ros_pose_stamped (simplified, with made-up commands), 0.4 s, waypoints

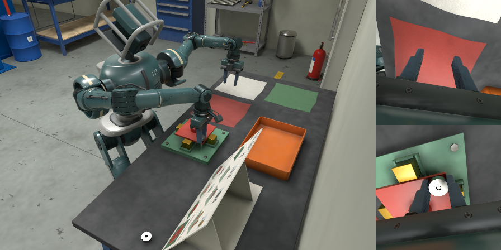R 405 82 81, 2 -1 -100, 32 -95 1, 29. L 182 506 112, 3 -7 -100, 94 34 0, 50. Base. Camera 1071 -571 819, -61 53 -58, 66 75 -1
right_pose: {position: {x: 0.4048, y: 0.0821, z: 0.0808}, orientation: {x: 0.987, y: 0.161, z: 0.011, w: 0.005}}
right_gripper: {position: 0.0293}
left_pose: {position: {x: 0.1821, y: 0.5058, z: 0.1119}, orientation: {x: 0.575, y: 0.817, z: -0.022, w: 0.033}}
left_gripper: {position: 0.0501}
base: {forward: 0.0000, left: 0.0000, turn_left: 0.000}

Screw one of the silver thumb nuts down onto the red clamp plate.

right_pose: {position: {x: 0.4037, y: 0.0822, z: 0.0808}, orientation: {x: 0.986, y: 0.166, z: 0.011, w: 0.005}}
right_gripper: {position: 0.0684}
left_pose: {position: {x: 0.1817, y: 0.5056, z: 0.1117}, orientation: {x: 0.575, y: 0.817, z: -0.022, w: 0.033}}
